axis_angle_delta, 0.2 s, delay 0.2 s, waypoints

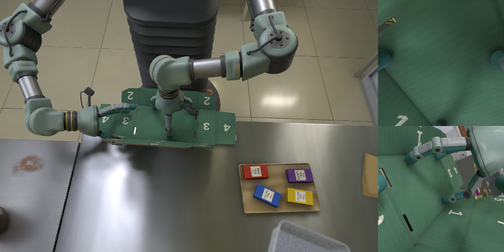R 493 -117 66, -22 93 -30, 78 35 51, 126, tips 0 -73 147, 63 36 146, -60 33 148. L 447 14 17, 1 1 -100, 100 -2 1, 122, tips 0 68 147, 60 -35 147, -60 -34 147. Base. Camera 867 74 789, -45 0 -89, -4 100 2

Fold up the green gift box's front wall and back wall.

right position: 0.7 -5.1 -1.1; rotation: -0.10 1.00 0.01 0.4; gripper: 13.4; thumb: 0.0 -0.6 0.0; index: 0.5 0.3 0.0; middle: -0.6 -0.1 0.0
left position: -0.1 0.3 -1.1; rotation: 0.98 0.18 -0.12 2.2; gripper: 10.7; thumb: 0.0 0.0 0.0; index: -0.1 0.1 0.0; middle: 0.7 0.2 0.2
base: 0.0 0.1 0.0
